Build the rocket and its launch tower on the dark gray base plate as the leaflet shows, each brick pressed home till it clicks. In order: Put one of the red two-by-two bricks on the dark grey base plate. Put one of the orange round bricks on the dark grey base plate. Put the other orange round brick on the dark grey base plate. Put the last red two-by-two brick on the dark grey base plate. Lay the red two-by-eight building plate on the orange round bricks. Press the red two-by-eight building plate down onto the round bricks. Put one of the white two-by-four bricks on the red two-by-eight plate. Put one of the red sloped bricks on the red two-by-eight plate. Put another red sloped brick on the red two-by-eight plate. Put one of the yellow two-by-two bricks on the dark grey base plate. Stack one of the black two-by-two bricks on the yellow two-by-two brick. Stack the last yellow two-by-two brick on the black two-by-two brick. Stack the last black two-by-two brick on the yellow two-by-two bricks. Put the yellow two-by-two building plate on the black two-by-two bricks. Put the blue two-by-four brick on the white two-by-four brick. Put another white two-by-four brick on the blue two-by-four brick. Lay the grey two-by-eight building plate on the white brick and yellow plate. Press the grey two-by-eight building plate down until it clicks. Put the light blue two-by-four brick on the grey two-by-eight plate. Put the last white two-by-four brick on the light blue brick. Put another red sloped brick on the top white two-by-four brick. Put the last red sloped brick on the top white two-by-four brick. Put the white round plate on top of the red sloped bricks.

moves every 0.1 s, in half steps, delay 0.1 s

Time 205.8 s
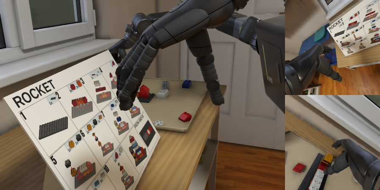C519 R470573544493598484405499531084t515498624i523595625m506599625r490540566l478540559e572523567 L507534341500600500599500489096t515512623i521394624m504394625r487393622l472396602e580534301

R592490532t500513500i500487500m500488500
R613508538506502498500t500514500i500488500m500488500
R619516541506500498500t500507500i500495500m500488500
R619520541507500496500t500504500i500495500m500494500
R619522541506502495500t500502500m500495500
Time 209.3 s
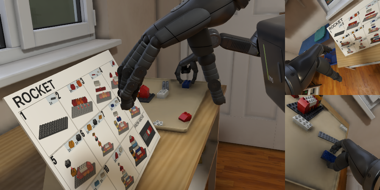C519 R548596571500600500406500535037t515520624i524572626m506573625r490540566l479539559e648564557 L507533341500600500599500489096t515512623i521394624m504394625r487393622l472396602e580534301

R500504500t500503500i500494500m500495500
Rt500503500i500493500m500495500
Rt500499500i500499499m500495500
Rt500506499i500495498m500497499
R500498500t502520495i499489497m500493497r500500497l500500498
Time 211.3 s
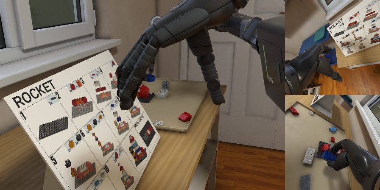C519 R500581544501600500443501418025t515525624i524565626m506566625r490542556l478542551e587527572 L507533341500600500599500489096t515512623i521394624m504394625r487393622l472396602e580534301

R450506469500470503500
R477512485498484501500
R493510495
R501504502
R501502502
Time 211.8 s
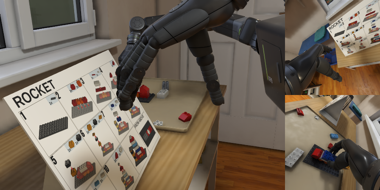C519 R488581538500600500466500406025t515525624i524565626m506566625r490543556l478542551e569525566 L507534341500600500599500489096t515512623i521394624m504394625r487393622l472396602e580534301

hold
hold
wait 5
R504496499
R506496500
hold
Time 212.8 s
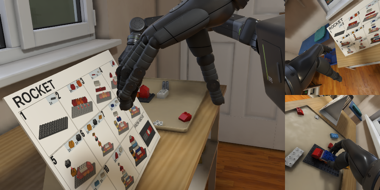C519 R488582538500600500466500406025t515525624i524565626m506566625r490543556l478542551e569525566 L507534341500600500599500489096t515512623i521394624m504394625r487393622l472396602e580534301

hold
hold
R498498494500500497500
R497500490499498496500
R497506490499498496500
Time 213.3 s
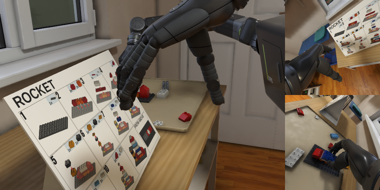C519 R488582537501600500466500406025t515525624i524565626m506566625r490543556l478542551e569525566 L507534341500600500599500489096t515512623i521394624m504394625r487393622l472396602e580534301

R499514496
R500514500
R501508502
R506502500
R509498498
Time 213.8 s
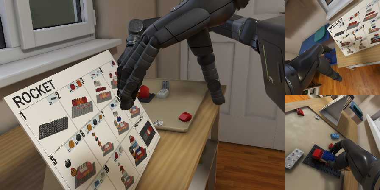C519 R488583536502600499466500406025t515525624i524565626m506565625r490543556l478542551e567526565 L507533341500600500599500489096t515512623i521394624m504394625r487393622l472396602e580534301

R505498503
R501500507
R494500505
R492500499
R500500494e499496498
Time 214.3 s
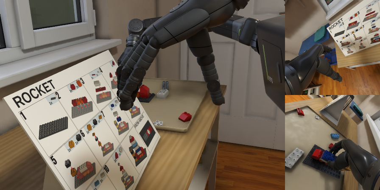C519 R488583537502600499466500406025t515525624i524565626m506565625r490543556l478542551e568526565 L507534341500600500599500489096t515512623i521394624m504394625r487393622l472396602e580534301

R510502494e508496504
R510508497e508500504
R505514503e500502500
R503522503
R503526503
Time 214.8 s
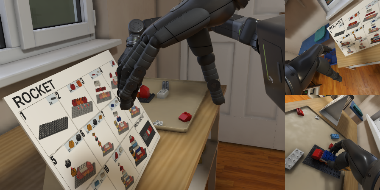C519 R488583536502600499466500406025t515525624i524565626m506565625r490543556l478542551e568525565 L507533341500600500599500489096t515512623i521394624m504394625r487393622l472396602e580534301

R504530502
R505532503
hold
hold
R504518505
R502510506
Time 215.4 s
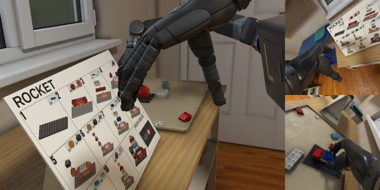C519 R488585536501600499466499406025t514524624i523564625m506565624r490543556l478542551e568526565 L508534340500600500599500489096t515512623i521394624m504394625r487393622l472396602e580534301

R502506506
R501502504
R501502504
hold
R503502503
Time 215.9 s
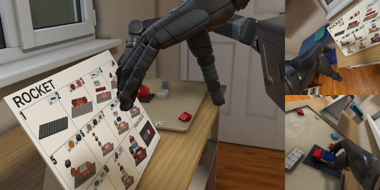C519 R488584536502600499466500406025t515524624i524564625m506565624r490543556l478542551e567526565 L507534341500600500599500489096t515512623i521394624m504394625r487393622l472396602e580534301

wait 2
R503500503t502518495i499491497m500492497
Rt500499500i500499500m500499500
R503498503i500501500m500501500
Rt500499500i500502500m500502500
R503496500t500499500i500502500m500502500
R503492500t500498500i500502500m500502500
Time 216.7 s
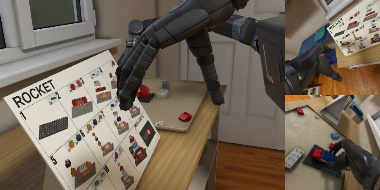C519 R488584537502600499466500406030t514521624i524566626m506567625r490543556l478542551e567526565 L507534341500600500599500489096t515512623i521394624m504394625r487393622l472396602e580534301

R503472500500502500500t500494500i500509500m500508500r500498504l501498502
R502452509500508500500t501496500l500499502
R501448541500524500500t501498500r500498507l501498506e525480508
R502462580500544500500r500500504l500499504
R504486610501562502500t500501500r500500504
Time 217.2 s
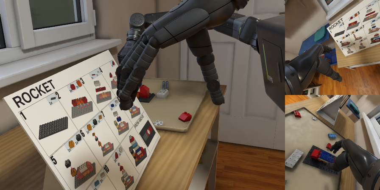C519 R488577541502600499458500409043t515517624i524576626m506575625r490541561l479540555e570524566 L507533341500600500599500489096t515512623i521394624m504394625r487393622l472396602e580534301

R504506617501574502500r500500502l500500502
R503516612501578502500r500500502
R502514605501578502500r500500502
R503514602501578502500l500500501
R504514604501580502500r500499501
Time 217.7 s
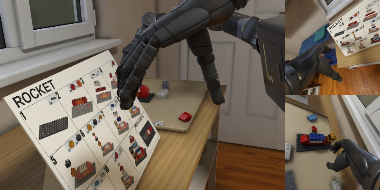C519 R488578567501600498414500449043t515518624i524576626m506575625r490541565l478539558e582526571 L507533341500600500599500489096t515512623i521394624m504394625r487393622l472396602e580534301

R502514608504580502500l501500501
R502514611503576500500
R502516611503570500500
R503518602503558500500
R502524574503542500500
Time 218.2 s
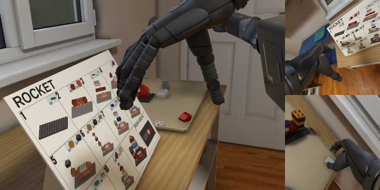C519 R489582593500600499400500508043t515518624i524576626m506575625r490540566l479539559e588528572 L507533341500600500599500489096t515512623i521394624m504394625r487393622l472396602e580534301

R501528544503524500500
R500522518e494514500
R500512506503504500500e500512500
R502504499e501510502
hold
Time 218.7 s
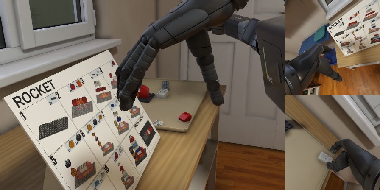C519 R489588601500600500403500524043t515518624i524576626m506575625r490540566l479539559e586530572 L507534341500600500599500489096t515512623i521394624m504394625r487393622l472396602e580534301

R503498497500500500500
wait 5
R502496499
hold
hold
R502504499
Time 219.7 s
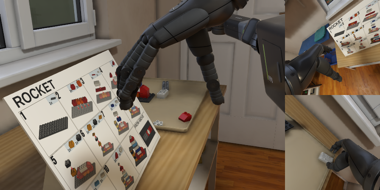C519 R489588601500600500403500524043t515518624i524576626m506575625r490540566l479539559e586530572 L507533341500600500599500489096t515512623i521394624m504394625r487393622l472396602e580534301

R504512499
R504524499500498500500
R504530499
R502532499
R502528499t500503500i500496499m501498500
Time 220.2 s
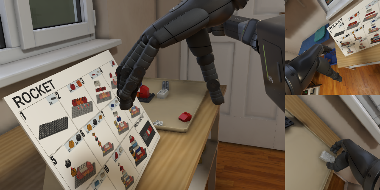C519 R489593601500600500403500523043t515518624i524576626m506575625r490540566l479539559e586532572 L507533341500600500599500489096t515512623i521394624m504394625r487393622l472396602e580534301

R502520499t500505500i500494499m501496500
R502512499i500495500
R502506499t500504500i500496500m500496500
Rt500504500i500496500m500496500
R500500500i500495500m500496500
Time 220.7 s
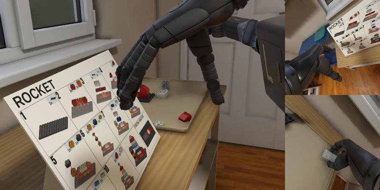C519 R489597601500600500403500523032t515523624i524569625m507570625r490540566l479539559e586533572 L507533341500600500599500489096t515512623i521394624m504394625r487393622l472396602e580534301

Rt500501500i500499500m500496500
Rt500499500i500501500m500496500
R500496500t500506499i499497500m499499500
R500478497500496500500t501520495i499490498m499493498r500500498l500500498
R501456489500490500500t503532489i498485495m499488494r500500497
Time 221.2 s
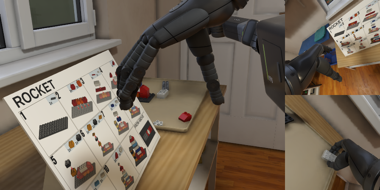C519 R489597601500600500403500523028t515524624i524567626m506567625r490540566l479539559e585533572 L507534341500600500599500489096t515512623i521394624m504394625r487393622l472396602e580534301

R502440459500474500500t504533487i498483494m500485493r500500497l500500497
R502438425500456500500t504533487i498482494m499484493r500500497
R500450398500438500500r500500497l501501498
R499462391500428500500t504532488m499484494r500500497l501501498e494492500
R501470389500422500500r500500497l500501498e486490496
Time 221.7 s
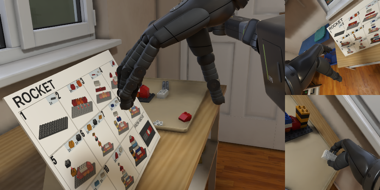C519 R489585587500600501400500492025t515526624i524566625m506567625r490540561l479540555e588532573 L507533341500600500599500489096t515512623i521394624m504394625r487393622l472396602e580534301

R499470393498422501500
R502472397497422500500r500501497l500500498
R500474398499422498500
R500472395499422498500l500501498
R499470391499422498500e445484478
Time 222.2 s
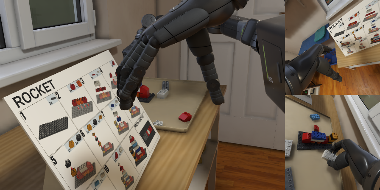C519 R488579562500600501425500434025t515526624i525566625m506567625r490541557l479541552e582530571 L507533341500600500599500489096t515512623i521394624m504394625r487393622l472396602e580534301

R501472389499430498500r499501499l500501499e444482477
R500474395500440500500e449484477
R501488415497456500500e460490481
R502504443497472500500i497482494r500502499e474502488
R502514472499486498500e484504493
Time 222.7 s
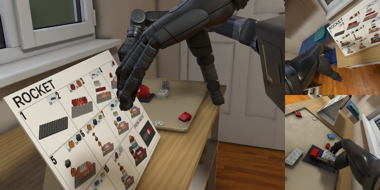C519 R488574539500600500465500406025t515526624i524566625m506567625r490542556l478542551e570527567 L507534341500600500599500489096t515512623i521394624m504394625r487393622l472396602e580534301

R502512490
R502506499
R501502502
hold
hold
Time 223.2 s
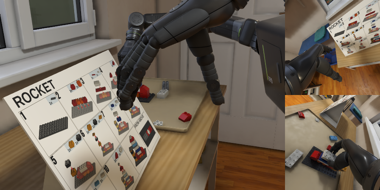C519 R488577536500600500469500405025t515526624i524566625m506567625r490543556l478542551e568527566 L507534341500600500599500489096t515512623i521394624m504394625r487393622l472396602e580534301

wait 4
R501506502498502501500
R501514504498504501500
R501516504
R500508503
R504504499
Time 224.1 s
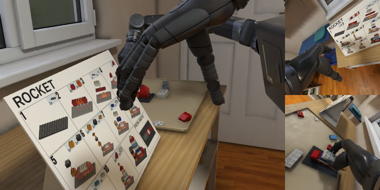C519 R488578537500600499467499406025t515526624i524566625m506567625r490543556l478542551e569528566 L507533341500600500599500489096t515512623i521394624m504394625r487393622l472396602e580534301

R509500498
R505500503
R498502507
R492502506
R492500499
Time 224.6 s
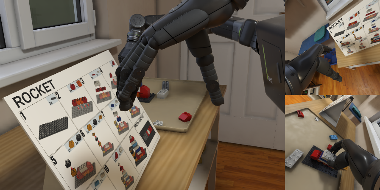C519 R488578537500600499467499406025t515526624i524566625m506567625r490543556l478542551e569528566 L507534341500600500599500489096t515512623i521394624m504394625r487393622l472396602e579534301

R500500494
R510502494
R512508498
R507514502
R503522503
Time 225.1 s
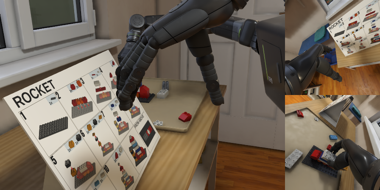C519 R488579536500600499467499406025t515526624i524566625m506567625r490543556l478542551e569529566 L507534341500600500599500489096t515512623i521394624m504394625r487393622l472396602e580534301

R503526503
R504530502
R504532502
R503530503
hold
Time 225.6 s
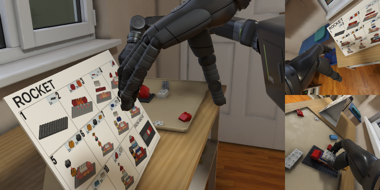C519 R488580536499600499467499406025t515525624i524566625m506566624r490543556l478542551e569529566 L507534340500600500599500489096t515512623i521394624m504394625r487393622l472396602e580534301

R504518505
R501510504
R501504504
R501500504
hold
hold
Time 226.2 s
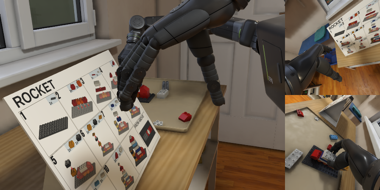C519 R488580536500600499467499406025t515525624i524566625m506566624r490543556l478542551e569529566 L507534341500600500599500489096t515512623i521394624m504394625r487393622l472396602e579534301

hold
R503500503t502526492i498487496m499489496
Rt501509498i499496499m500496499
R501498502t500499500i500501500m500501500
R501498502t500499500i500501500
R501496502t500499500i500502500m500502500
R501492502t500498500i500502500m500502500e499492498
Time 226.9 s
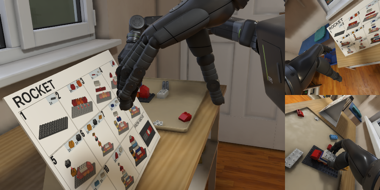C519 R488580537500600499467499406029t515523624i524568625m506568625r490543556l478542551e569529566 L507534341500600500599500489096t515512623i521394624m504394625r487393622l472396602e580534301

R501476502t500494500i500505500m500506500r500499501l500499501e500484497
R502464499t500494500i500507500m500508500r500499502l500500503
R502468499m500505500r500498506l500499504
Rt500499500r500499504l501497504
Rr500499506l501498505
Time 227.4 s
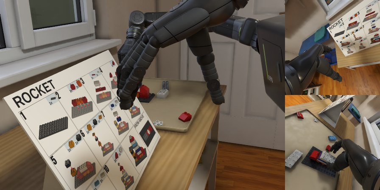C519 R488575537500600499467499406043t515518624i524575625m506576625r490542558l478541554e569527566 L507533341500600500599500489096t515512623i521394624m504394625r487393622l472396602e580534301

Rr500499505
R503498500r500499503
Rt500499500i499501500m500499500
Rt500493501i498509502m499490497
Rt500483501i495517501m499475480r500500501
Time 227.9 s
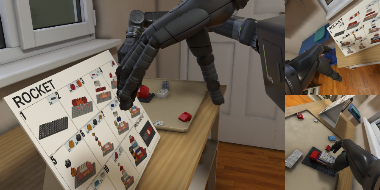C519 R488574537500600499467499406043t515517624i524576625m506576625r490540565l479539559e569527566 L507534341500600500599500489096t515512623i521394624m504394625r487393622l472396602e580534301

Rt500475499i493525498m500470459
Rt500478497m500480461l500500501
Ri496512497m501494472
Rm501500489
Rm501500495
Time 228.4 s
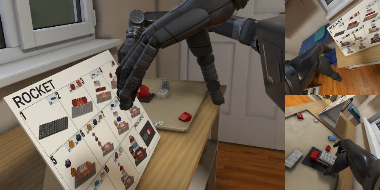C519 R488574537500600499467499406068t515490623i516603624m506544580r490540566l478539559e569527566 L507534341500600500599500489096t515512623i521394624m504394625r487393622l472396602e580534301

Rt501499500
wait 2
R507474505500508500500t500512502i500489502
R516456516500518500500t500516501i500484500
R542460540500540500500t500516497i500484495
R567488564500558500500t500513490i500487488
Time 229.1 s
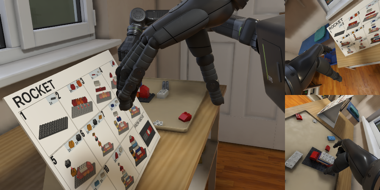C519 R489571538500600500462500407057t515498624i515595625m507544575r490540566l478539559e571526567 L507534341500600500599500489096t515512623i521394624m504394625r487393622l472396602e580534301

R579518578500572500500t501512483i501488484
R576532575500576500500t501509487i501491489
R572542570500580500500t500505492i501497494
R570542567500580500500t499500500i500501500
R572542570500580500500t499504499i500497499m500500498r500500499l501500499
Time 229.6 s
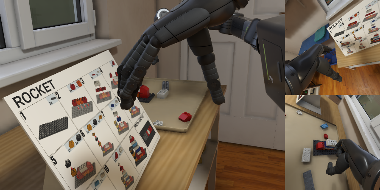C519 R505574554500600500419500441029t517516608i516576608m507544575r490540566l478539559e599533574 L507533341500600500599500489096t515512623i521394624m504394625r487393622l472396602e580534301

R573544571500578500500t500501499i500498500m500500499r500500501l501500500e606550489
R571550568500570500500t500503499i500497499r499500500e592550482
R562556561500562500500t500500499i500501500r500500501
R542554540500544500500i500501500
R524550522502526499500
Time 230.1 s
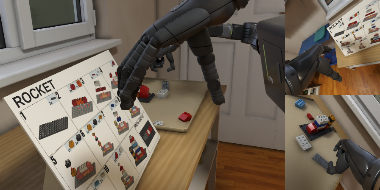C519 R521586570499600500400499497026t516518607i516575607m507544574r490540566l479539559e623544572 L507533341500600500599500489096t515512623i521394624m504394625r487393622l472396602e580534301

R508532506502510499500
R501516502
hold
R499500498
hold
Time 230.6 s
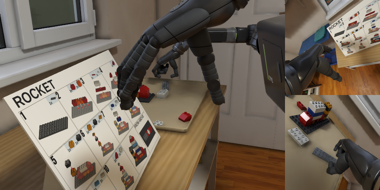C519 R524593573500600500400500509027t516518606i516576607m507544574r490540566l479539559e626545571 L507533341500600500599500489096t515512623i521394624m504394625r487393622l472396602e580534301

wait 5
R500500500
hold
hold
R500506500
R500514500
R500524500499502498500
R502530499
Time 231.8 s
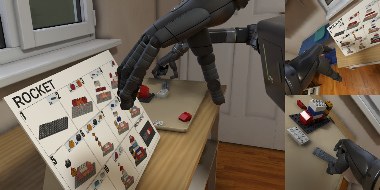C519 R524595573500600500400500509027t516518606i516576607m507544574r490540566l479539559e626545571 L507533341500600500599500489096t515512623i521394624m504394625r487393622l472396602e580534301

R499532498
R502530499
R500522500
R500514500t500502500i500498500
Rt501504500i501495500
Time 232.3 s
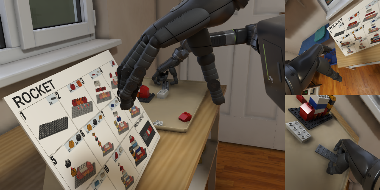C519 R524602573501600500400501510027t516518606i516576607m507544574r490540566l479539559e625544572 L507533341500600500599500489096t515512623i521394624m504394625r487393622l472396602e580534301

R502502499t501504500
Rt501503500i501495500
Rt500502500i500495500
Rt500502500
Rt500503500i500496500
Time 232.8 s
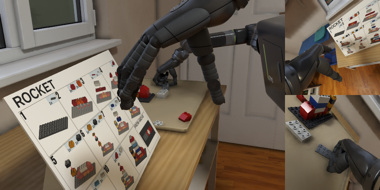C519 R524603572501600500400501510018t517523606i517568607m507544574r490540566l479539559e625544572 L507533341500600500599500489096t515512623i521394624m504394625r487393622l472396602e580534301

Rt501503500i501496500
Rt500499500i500500501
Rt500502499i500498499r500500499
Rt500505498i500496498m500500497r500500497l500500498
Rt500506498i501495497
Ri501494497m500500497r500500497l501500497
Rm500500497r500500497
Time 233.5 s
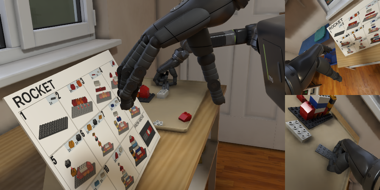C519 R524603572501600500400501510015t517525607i517567608m507544571r490540564l479539558e625544572 L507533341500600500599500489096t515512623i521394624m504394625r487393622l472396602e580534301

R500498500m500500497r500500497l501501498
R500492500m500500497r500500497l500500498
R499484498
R492468494500494500500m500500497r500500497l500500498
R483452486500484500500
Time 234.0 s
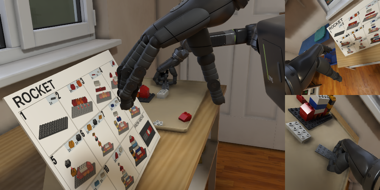C519 R524601572501600500400501510015t517525607i517567608m507544567r490540560l479539554e625544572 L507533341500600500599500489096t515512623i521394624m504394625r487393622l472396602e580534301

R456442466501464502500m500500497r500501498l500501498
R431440449500446500500
R415444436500432500500
R413446434500422500500m500501499r499501499l500501499
R417448436500418500500
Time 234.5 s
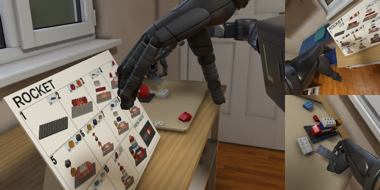C519 R510588563501600500404501472015t517525607i517567608m507544564r490541558l479540552e613539574 L507533341500600500599500489096t515512623i521394624m504394625r487393622l472396602e580534301

R421448441500418500500e373446492
R420448439498418501500r500501499l500501499
R420448439500420503500
R419450435498426501500
R420456437498434501500
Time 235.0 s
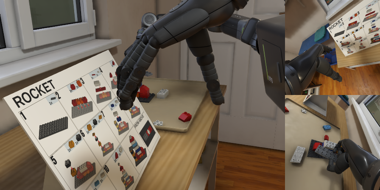C519 R491577548500600500442500419016t517525607i517567608m507545563r490542556l478542551e582528571 L507534341500600500599500489096t515512623i521394624m504394625r487393622l472396602e580534301

R439482449498452501500
R462510467501468502500
R484522487
R496516495500494500500
R501508502
